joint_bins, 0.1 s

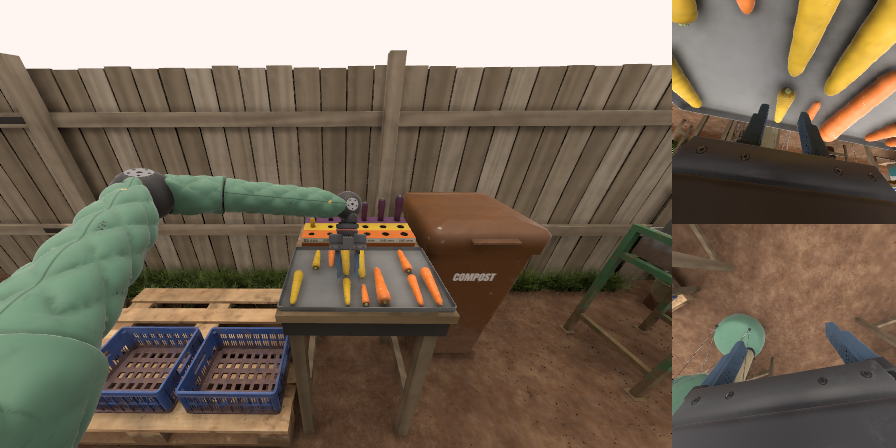R joints 34 126 -26 124 122 -85 14, 426 -606 294, 0 0 -100, 0 -100 0, 110. L joints 100 37 -105 102 -57 87 -108, 677 97 51, -48 -10 -87, 20 -98 0, 41. Torso joints 511. Base. Head 12 27. Camera 147 16 500, 87 19 -46, 21 -98 0

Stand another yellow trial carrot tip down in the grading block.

128 128 128 128 128 128 128 255 126 128 128 128 126 127 128 96 129 128 128 128 128 128
